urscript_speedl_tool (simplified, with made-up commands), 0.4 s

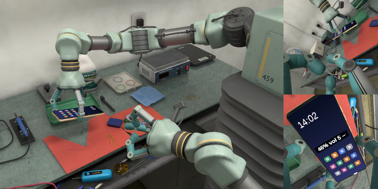R -237 592 782, 0 94 -35, -39 -32 -86, 89, tips 0 -53 146, 51 30 147, -41 20 146. L -33 478 573, -78 19 60, 62 41 67, 9, tips 0 0 146, 16 -10 108, -16 -9 108. Camera 705, 0 55 83, 100 0 0

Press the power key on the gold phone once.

right: speedl(in_tool([-0.154, -0.181, 0.003, 0.38, -0.18, 0.20]), a=5)
right: rq_move(122)
right: set_thumb([0.000, 0.000, 0.000])
right: set_index([0.000, 0.000, 0.000])
right: set_middle([0.000, 0.000, 0.000])
left: speedl(in_tool([0.002, -0.001, -0.005, 0.00, 0.00, 0.00]), a=5)
left: rq_move(237)
left: set_thumb([0.000, 0.000, 0.000])
left: set_index([0.000, 0.000, 0.000])
left: set_middle([0.000, 0.000, 0.000])
